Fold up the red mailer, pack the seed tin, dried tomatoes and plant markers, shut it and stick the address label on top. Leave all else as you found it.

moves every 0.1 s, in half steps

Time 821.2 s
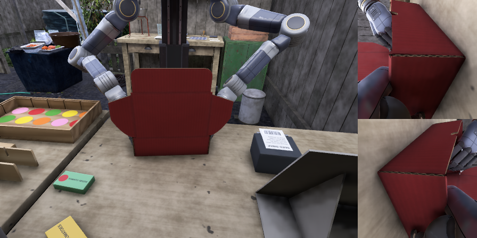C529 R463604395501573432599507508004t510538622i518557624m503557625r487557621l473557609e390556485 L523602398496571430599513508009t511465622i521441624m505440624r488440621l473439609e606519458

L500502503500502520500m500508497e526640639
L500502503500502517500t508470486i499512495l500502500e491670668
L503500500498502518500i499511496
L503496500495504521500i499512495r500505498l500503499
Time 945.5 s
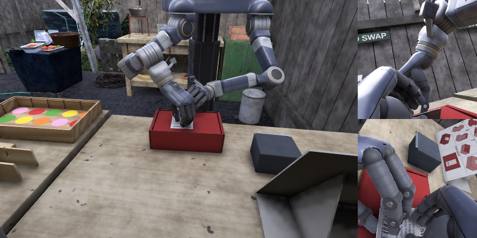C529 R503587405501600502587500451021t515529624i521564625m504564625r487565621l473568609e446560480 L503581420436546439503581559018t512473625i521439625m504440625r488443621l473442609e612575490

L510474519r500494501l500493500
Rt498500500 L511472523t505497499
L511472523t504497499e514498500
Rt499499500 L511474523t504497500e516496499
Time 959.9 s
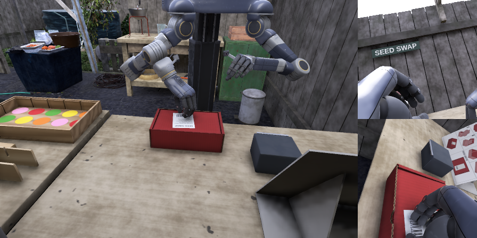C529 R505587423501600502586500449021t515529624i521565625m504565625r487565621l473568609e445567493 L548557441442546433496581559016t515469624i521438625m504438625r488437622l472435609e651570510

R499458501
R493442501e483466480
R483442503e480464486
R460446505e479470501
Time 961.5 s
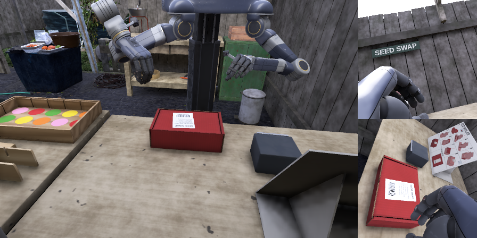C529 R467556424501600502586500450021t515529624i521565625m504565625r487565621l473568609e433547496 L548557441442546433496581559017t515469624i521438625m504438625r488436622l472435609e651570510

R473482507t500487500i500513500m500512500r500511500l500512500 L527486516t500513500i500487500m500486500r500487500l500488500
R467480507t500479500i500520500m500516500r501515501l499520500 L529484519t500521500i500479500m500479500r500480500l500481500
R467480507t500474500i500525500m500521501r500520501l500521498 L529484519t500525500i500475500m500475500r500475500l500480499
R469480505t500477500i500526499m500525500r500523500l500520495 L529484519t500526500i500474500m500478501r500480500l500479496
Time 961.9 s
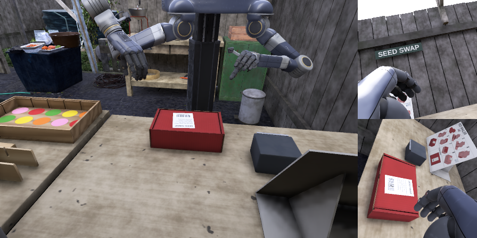C529 R459552425501600502586500449067t515505625i521589626m504585626r488584623l472590609e432544497 L554554445442546432495581559065t515493625i521413626m504413625r487412622l472413609e656567514

R472480505t500480499i500519499m500524500r500522500l501514495 L528484517t500524499i500480500m500477500r500479499l501483494
R482486504t500486498m500517499r500516499l500510495 L517490512l500488495
Ri500505499r500509499l500506497 Li500494498m500491499l500493496
Rr500505499 Li500497499r500495500
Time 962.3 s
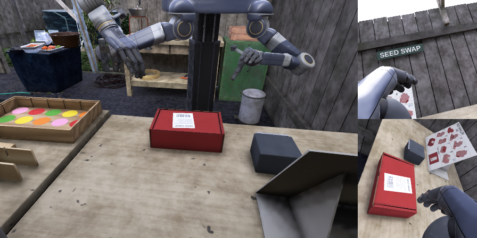C529 R456550425501600502586500449096t515488623i521605624m504606625r487604622l473602604e431542497 L557552446442546432496581559096t515512623i521396625m504394625r487396621l472398603e660565517

Rl499504498 Lr500497500l500498499
Ll500498499
Rr500501500
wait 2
Ll500501501
hold
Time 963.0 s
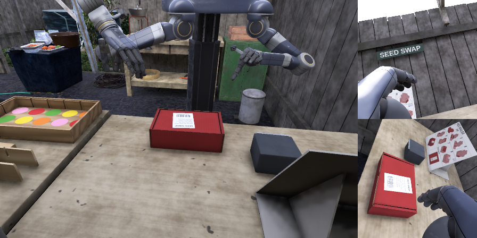C529 R456550425501600502586500449096t515488623i521606624m504607625r487607621l472605602e431542497 L557552446442546432496581559096t515512623i521394624m504394625r487393621l472395602e660565517

Ll499500500
hold
Ll500499499
Ll500498499
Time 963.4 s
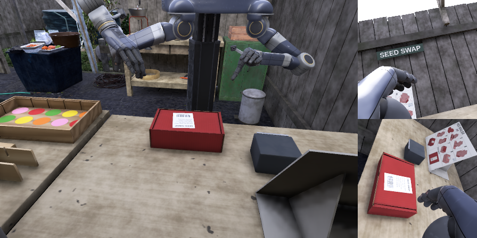C529 R456550425501600502586500449096t515488623i521606624m504607625r487607621l472605602e431542497 L557552446442546432496581559096t515512623i521394624m504394625r487393621l472398604e660565517

hold
hold
hold
hold
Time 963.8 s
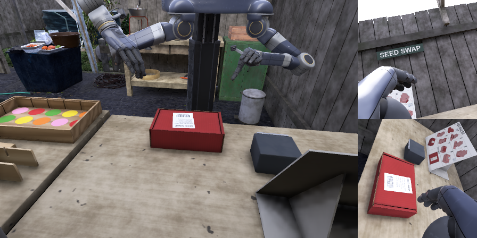C529 R456550425501600502586500449096t515488623i521606624m504607625r487607621l472605602e431542497 L557552446442546432496581559096t515512623i521394624m504394625r487393621l472396602e660565517

done
